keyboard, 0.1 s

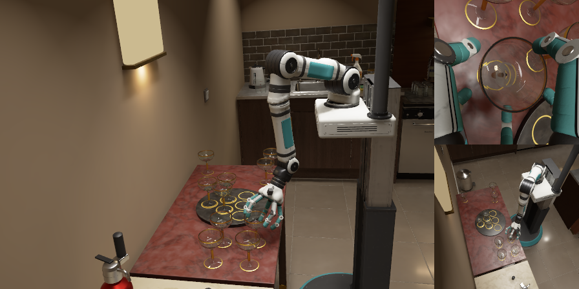R 100 847 1386, -54 77 -35, -33 19 92, 112, tips 0 -64 147, 60 -20 146, 38 52 147, -37 52 147, -60 -20 146. Camera 954, -3 35 94, 100 8 0

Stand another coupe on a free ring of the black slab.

> x2 thumb 0 2 0 index -1 0 0 middle -1 -2 0 ring 1 -1 0 little 2 1 0
